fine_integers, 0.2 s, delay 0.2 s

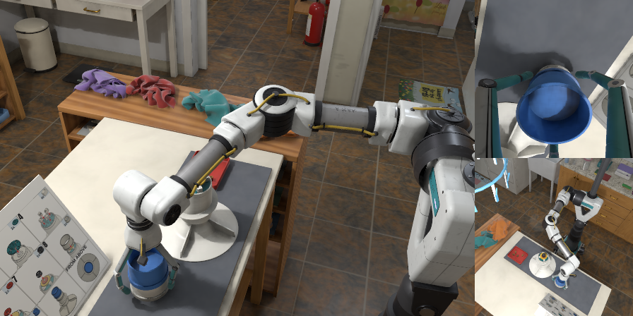R 654 104 41, 0 0 -100, 99 -13 0, 103, tips 0 -57 199, 50 29 199, -50 29 199. Base. Camera 322 717 979, 15 -76 -63, -97 -23 4
65382,10393,4053,23653,20654,5,10307,0,-5714,19891,5042,2914,19913,-5047,2942,19935,0,0,0

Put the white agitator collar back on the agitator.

65414,10386,4044,23651,20653,2,6804,0,-2619,19614,1549,912,19477,-1653,940,19507,-2,1,-1
